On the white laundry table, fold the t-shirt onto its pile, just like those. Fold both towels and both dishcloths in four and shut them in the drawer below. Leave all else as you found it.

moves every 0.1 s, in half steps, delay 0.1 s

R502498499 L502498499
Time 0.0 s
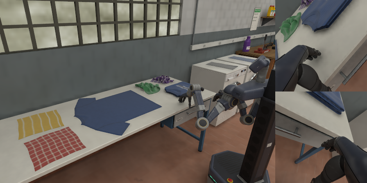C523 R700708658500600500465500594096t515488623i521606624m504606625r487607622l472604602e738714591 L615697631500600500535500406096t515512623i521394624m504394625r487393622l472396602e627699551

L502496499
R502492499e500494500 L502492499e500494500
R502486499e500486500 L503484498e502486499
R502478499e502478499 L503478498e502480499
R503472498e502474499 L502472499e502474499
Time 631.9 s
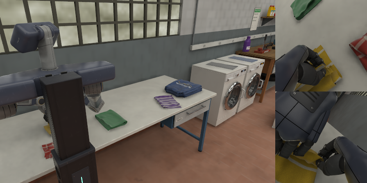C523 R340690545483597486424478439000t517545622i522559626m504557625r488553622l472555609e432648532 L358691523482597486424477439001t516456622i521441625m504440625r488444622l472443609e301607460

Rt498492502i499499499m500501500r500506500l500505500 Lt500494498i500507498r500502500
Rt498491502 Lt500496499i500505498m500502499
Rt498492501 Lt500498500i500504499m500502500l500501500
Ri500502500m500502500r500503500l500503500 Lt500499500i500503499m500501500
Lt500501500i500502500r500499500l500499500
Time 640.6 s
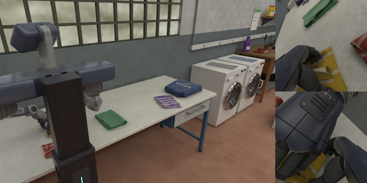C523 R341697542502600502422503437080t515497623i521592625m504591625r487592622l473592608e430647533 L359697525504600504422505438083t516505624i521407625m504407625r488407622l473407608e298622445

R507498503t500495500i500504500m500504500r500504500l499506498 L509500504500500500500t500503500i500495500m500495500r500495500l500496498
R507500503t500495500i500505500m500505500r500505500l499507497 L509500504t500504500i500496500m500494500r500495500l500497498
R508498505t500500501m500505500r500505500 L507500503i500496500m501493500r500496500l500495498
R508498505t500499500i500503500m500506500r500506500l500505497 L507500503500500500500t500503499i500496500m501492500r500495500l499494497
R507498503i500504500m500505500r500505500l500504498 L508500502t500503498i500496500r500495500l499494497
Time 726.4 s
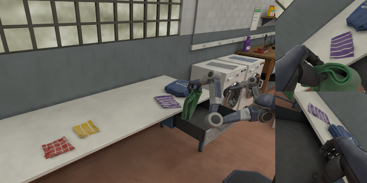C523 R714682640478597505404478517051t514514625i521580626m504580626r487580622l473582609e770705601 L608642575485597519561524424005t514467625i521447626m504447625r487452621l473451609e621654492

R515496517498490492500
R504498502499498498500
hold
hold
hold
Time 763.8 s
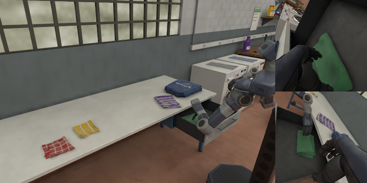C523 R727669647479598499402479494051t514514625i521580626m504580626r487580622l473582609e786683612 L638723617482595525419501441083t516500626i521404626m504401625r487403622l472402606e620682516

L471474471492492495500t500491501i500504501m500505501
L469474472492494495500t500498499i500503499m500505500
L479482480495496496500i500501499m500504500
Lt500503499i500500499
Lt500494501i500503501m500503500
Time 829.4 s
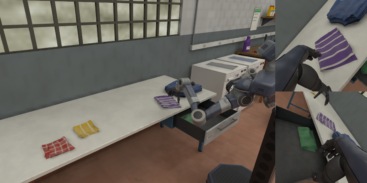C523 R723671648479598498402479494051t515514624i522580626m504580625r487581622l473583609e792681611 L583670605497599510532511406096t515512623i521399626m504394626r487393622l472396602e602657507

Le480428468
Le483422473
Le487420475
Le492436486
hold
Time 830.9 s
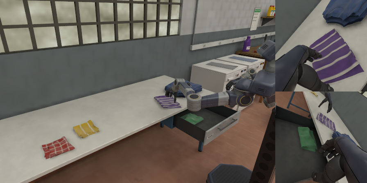C523 R723671648479598498402479494051t515514624i522580626m504580625r487581622l473583609e792681611 L580680623499600506529506404087t515502625i521404627m504397626r487401622l473402606e595635517

L492528556497504499500m500504500r500503500
L491528555498504501500i500502499m500504500r500505500l500502501
L491528555498504501500t499497500i500504499m500504500l500502501
L493528551497502499500m500504500r500502500
L497522530t500498500i500493498m500501500r500498500l500499500
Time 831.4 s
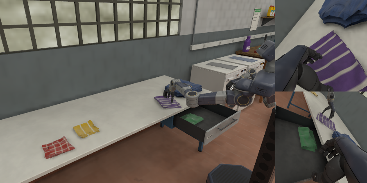C523 R723671648479598498402479494051t515514624i522580626m504580625r487581622l473583609e792681611 L577688639500600503525503403081t515501625i520407628m504404626r487407622l473405607e598638535

L498516508501500502500t500488500i500495500m500503500r500499500l499500500
L499514498t500499500i500498500r500501500
L501516497t500502500i500502499e502502503
L501516497r500501500l500499500
L501514497i501501499
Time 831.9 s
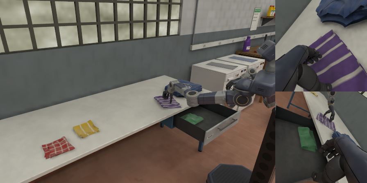C523 R723671648479598498402479494051t515514624i522580626m504580625r487581622l473583609e792680611 L576694643500600502525502403075t515496625i520404626m504408626r487407622l472407608e601640541

L501516497t501500500i501500500
L502514499t500490500i500505501m500503500
L502508499t500501500i500503500m500500499
Lt500497500i500503500m500501500r500505500l500504501
Lt500493500i500503500m500502500r500506500l500505502
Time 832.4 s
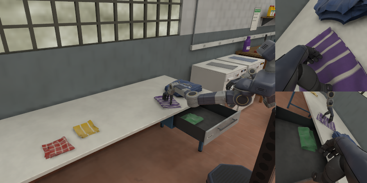C523 R723671648479598498402479494051t515514624i522580626m504580625r487581622l473583609e792680611 L577697643500600502525502403072t515495625i521408626m504409625r487407622l472406608e601642541

Lt500503499i500500499m500499500r500499500l500499500
Li500499500
Lt500506500l500497499
L499504494i500499500
L492502486500496500500t501503500
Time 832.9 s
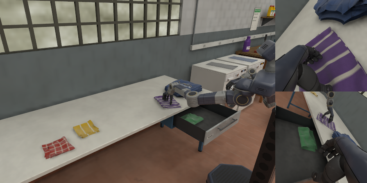C523 R723671648479598498402479494051t515514624i522580626m504580625r487581622l473583609e791680611 L577698643500600502525502403075t515498624i521408626m504408625r487408622l472407608e601642541

L483502480500494500500
L478504476500492500500
L478502476500490500500
L480502475500490500500
L480502475501492502500t498500500
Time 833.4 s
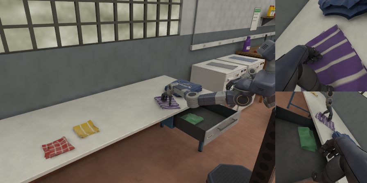C523 R723671648479598498402479494051t515514624i522580626m504580625r487581622l473583609e792680611 L572698639500600501531501405077t517500624i521408625m504408625r487408622l472406608e600642538

L478502476503492501500
L478502476502492499500t498499500
L478502476500492500500e495496484
L478502476500490500500t497499500e495496484
L478502476500490500500t497499500e496498486
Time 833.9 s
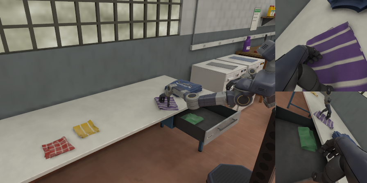C523 R723671648479598498402479494051t515514624i522580626m504580625r487581622l473583609e792680611 L567698633500600502538502408077t516500624i521408625m504408625r487408622l472406608e599641533

L478502476500492500500
L477502474501492502500t498499500
L480502475501490502500
L480502475500490500500
L478502476500492500500
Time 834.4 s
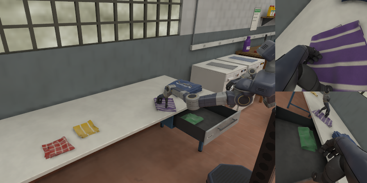C523 R723671648479598498402479494051t515514624i522580626m504580625r487581622l473583609e792680611 L561698628499600502546502411076t514499624i521408625m504408625r487408622l472406608e597641529

L478502476500492500500
L478502476500492500500
L478502476501492502500t499499500
L478502476501492502500t500499501
L478502476500492500500e499496487
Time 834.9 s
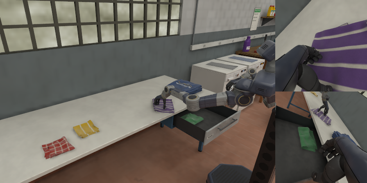C523 R723671648479598498402479494051t515514624i522580626m504580625r487581622l473583609e792680611 L555698622499600501553502415076t514499624i521408625m504408625r487408622l472406608e597641526

L478504476500490500500e498494489
L477504474500490500500
L477504474500492500500
L477504474501492502500
L481504476501492502500t498499499
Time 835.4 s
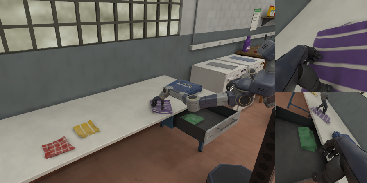C523 R723671648479598498402479494051t515514624i522580626m504580625r487581622l473583609e792680611 L550697616500600501560501420075t516498625i521408625m504408625r487408622l472406608e596640523

L488504484
L495504491500498500500
Lt498500500
hold
L500502496
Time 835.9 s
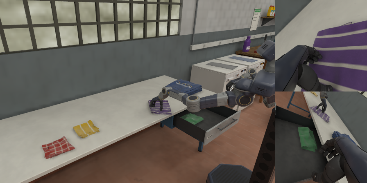C523 R723671648479598498402479494051t515514624i522580626m504580625r487581622l473583609e792680611 L547698614500600501563501422076t515498624i521408625m504408625r487408622l472406608e596640521

L500494496
L500486496
L501480497
L504478495t501503500i500497500m500497500r500497500l500497499
L515484482
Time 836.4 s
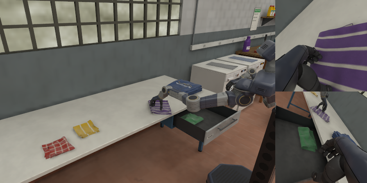C523 R723671648479598498402479494051t515514624i522580626m504580625r487581622l473583609e792680611 L547695613499600501563501422076t514498624i521408625m504408625r487408622l472406608e596639521

L525490468t501504500i500497500m500497500r500496500l500497499e497492460
L530496461t501504500i500497500m500496500r500496500l500497499
L532496460t500504500i500496500r500496500l500497499
L533496461499500498500t500504500i500495500m500495500r500496500l500496498
L531496462t500503500r500497500
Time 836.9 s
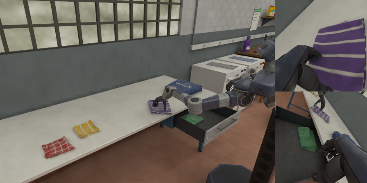C523 R723671648479598498402479494051t515514624i522580626m504580625r487581622l473583609e792681611 L554693604499600501563502422088t515505624i521402625m504402625r487401622l472402606e596638510

L530496461t500504499i500497500m500495500r500495500l500496498e504492460
L530496461499500498500t500503499i500497499e507496461
L531496462t500505499i500496499m500495500r500495500l500497498e508498463
L530496465
L519496477l500498499
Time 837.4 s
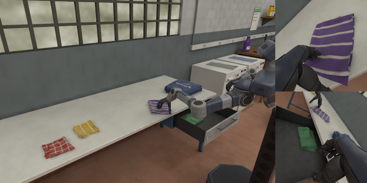C523 R723671648479598498402479494051t515514624i522580626m504580625r487581622l473583609e792680611 L562692594500600501563501422096t515511623i521395624m504395625r487394622l472398603e597638498

L506498491
hold
hold
L495498522500514500500t500497501i500502501m500503500r500503500l500502501
L488498542500528500500t500494502i500503501m500502500r500506500l500504502
